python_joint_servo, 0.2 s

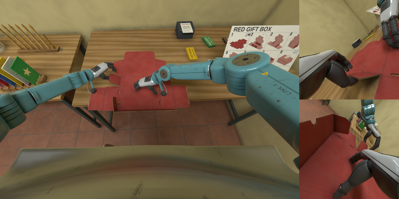R joints 72 9 -115 59 109 -20 -41, 490 16 15, 5 -1 -100, 25 97 1, 96, tips 15 -13 123, 22 105 124, 6 104 124. L joints 50 39 -78 58 2 17 61, 593 219 51, 37 -32 -87, -71 52 -48, 30, tips 16 -24 124, 21 -70 125, 4 -69 125. Torso joints 377. Base. Head -1 62. Camera 108 -1 634, 47 0 -88, -1 -100 0
right.servo_j([1.263, 0.157, -2.009, 1.035, 1.910, -0.353, -0.710])
right.gripper.move(0.096)
right.move_thumb(0.015, -0.013, 0.123)
right.move_index(0.022, 0.105, 0.124)
right.move_middle(0.006, 0.104, 0.124)
left.servo_j([0.877, 0.677, -1.363, 1.009, 0.035, 0.291, 1.065])
left.gripper.move(0.030)
left.move_thumb(0.016, -0.024, 0.124)
left.move_index(0.021, -0.070, 0.125)
left.move_middle(0.004, -0.069, 0.125)
torso.move(0.377)
base.move(0.000, 0.000, 0.000)
head.move(-0.011, 1.087)

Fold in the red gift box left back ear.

right.servo_j([1.203, 0.134, -1.933, 0.933, 1.987, -0.448, -0.844])
right.move_index(0.021, 0.106, 0.124)
right.move_middle(0.005, 0.114, 0.125)
left.servo_j([0.929, 0.684, -1.421, 1.095, 0.042, 0.207, 1.124])
left.gripper.move(0.029)
left.move_thumb(0.016, -0.025, 0.124)
head.move(-0.008, 1.086)
